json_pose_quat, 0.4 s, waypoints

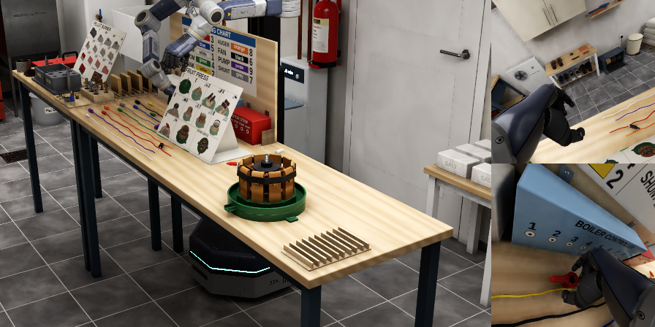R 290 -51 22, 0 0 -100, -88 48 0, 28, tips 15 17 124, 15 77 126, 6 43 74, -10 40 66, -21 40 59. L 544 416 352, 0 -26 -96, -100 0 0, 31, tips 15 -15 124, 15 -78 125, 6 -43 74, -10 -41 66, -21 -39 60. Base. Camera 1664 2619 979, -50 -78 -37, -84 54 -1
{"right": {"position": [0.290, -0.051, 0.022], "rotation": [0.000, 0.511, -0.860, 0.000], "gripper": 0.028, "thumb": [0.015, 0.017, 0.124], "index": [0.015, 0.077, 0.126], "middle": [0.006, 0.043, 0.074], "ring": [-0.010, 0.040, 0.066], "little": [-0.021, 0.040, 0.059]}, "left": {"position": [0.544, 0.416, 0.352], "rotation": [0.093, 0.701, -0.700, 0.095], "gripper": 0.031, "thumb": [0.015, -0.015, 0.124], "index": [0.015, -0.078, 0.125], "middle": [0.006, -0.043, 0.074], "ring": [-0.010, -0.041, 0.066], "little": [-0.021, -0.039, 0.060]}, "base": [0.000, 0.000, 0.000]}

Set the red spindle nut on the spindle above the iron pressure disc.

{"right": {"gripper": 0.011, "thumb": [0.015, 0.027, 0.124], "index": [0.015, 0.066, 0.126], "ring": [-0.010, 0.040, 0.065]}, "left": {"position": [0.544, 0.417, 0.352], "ring": [-0.010, -0.041, 0.065], "little": [-0.021, -0.039, 0.059]}}
